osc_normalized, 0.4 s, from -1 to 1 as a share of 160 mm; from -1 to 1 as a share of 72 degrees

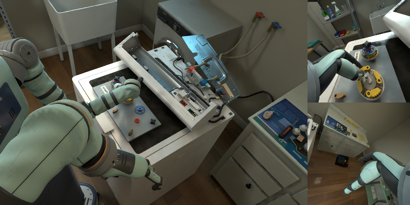R 468 -162 529, 0 0 -100, 100 0 0, 81, tips 13 -10 103, 18 89 104, 3 90 105. L 342 457 69, 14 37 -92, 94 -34 1, 2, tips 12 -28 104, 13 -47 105, 5 -38 53. Base. Camera 479 -320 969, 3 63 -77, 99 9 11

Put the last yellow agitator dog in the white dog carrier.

[0.000, 0.000, 0.000, 0.000, 0.000, 0.000, -1.00, 0.000, 0.000, 0.000, 0.000, 0.000, 0.000, 0.000, 0.000, 0.000, -0.002, 0.001, -0.065, 0.000, -0.002, 0.004, 1.00, 0.000, 0.000, 0.000, 0.000, 0.000, 0.000, 0.000, 0.000, 0.000, 0.000, 0.000, 0.000]
